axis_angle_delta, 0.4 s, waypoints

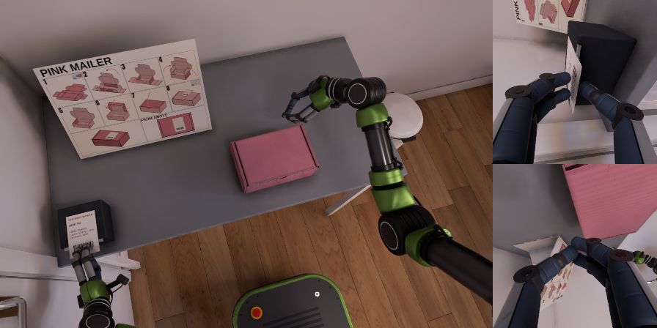R 688 -67 907, 0 69 -72, -99 11 10, 0, tips 0 -5 144, 12 4 146, -12 3 146. L 459 562 836, 97 17 -17, -17 -3 -98, 9, tips 0 13 145, 12 -14 147, -12 -12 147. Base. Camera 269 222 1770, 32 -14 -94, -27 -96 5

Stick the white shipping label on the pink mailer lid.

right position: 0.0 0.0 0.0; rotation: -0.74 -0.59 0.31 0.3; thumb: 0.0 0.1 0.0; index: 0.0 -0.1 0.0; middle: 0.0 -0.1 -0.1
left position: 0.0 0.0 0.0; gripper: 0.0; thumb: 0.0 -0.7 0.0; index: 0.0 0.8 0.0; middle: 0.0 0.8 0.0
base: 0.0 0.0 0.0
